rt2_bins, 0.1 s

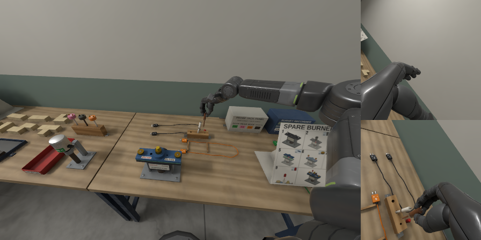R 573 -305 1028, 0 -1 -100, 95 32 0, 4, tips 15 38 124, 24 59 125, 6 54 124, -10 43 56, -22 42 51. L 333 183 1448, 71 -70 -8, -70 -68 -19, 96, tips 15 12 123, 21 -106 124, 4 -106 125, -13 -107 122, -28 -104 102. Base. Head -15 38. Camera 84 -23 1427, 75 -20 -63, -26 -97 0

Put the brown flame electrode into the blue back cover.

0 122 143 135 128 128 124 255 128 128 128 128 127 128 128 128 128 128 128 128 128 128 128 128 128 128 128 128 128 0 128 128 128 128 128 128 128 128 128 128 128 128 128 128 128 128 128 128 128 128
